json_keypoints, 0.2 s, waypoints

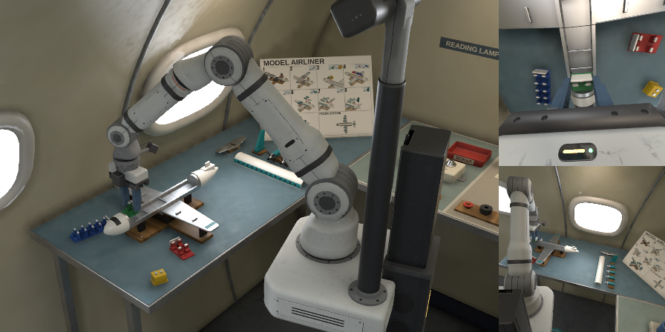R 613 42 117, 0 0 -100, -95 30 0, 35. Base. Camera -248 1312 1080, 32 -81 -49, -93 -37 0
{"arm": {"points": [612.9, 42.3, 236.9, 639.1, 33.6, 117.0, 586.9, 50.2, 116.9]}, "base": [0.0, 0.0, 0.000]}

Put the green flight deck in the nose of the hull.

{"arm": {"points": [612.7, 40.1, 230.1, 634.9, 33.4, 110.1, 591.3, 47.1, 110.0]}, "base": [-0.4, 0.0, 0.000]}
